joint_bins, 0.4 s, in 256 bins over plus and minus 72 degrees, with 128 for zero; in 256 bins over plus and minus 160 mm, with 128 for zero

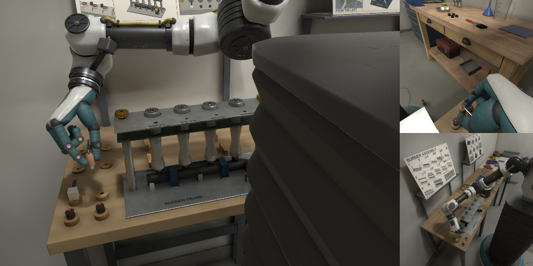R joints 6 43 84 89 -83 -34, 373 -336 122, -34 42 -84, 77 63 0, 2, tips 15 34 124, 16 57 126, 7 44 65, -10 41 57, -22 41 52. Torso joints 462. Base. Camera 223 149 393, -11 -89 -44, -99 13 -2

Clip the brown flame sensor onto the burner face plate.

113 148 163 147 129 137 1 128 128 128 128 128 128 128 129 128 127 129 127 128 129 127 128 128 128 128
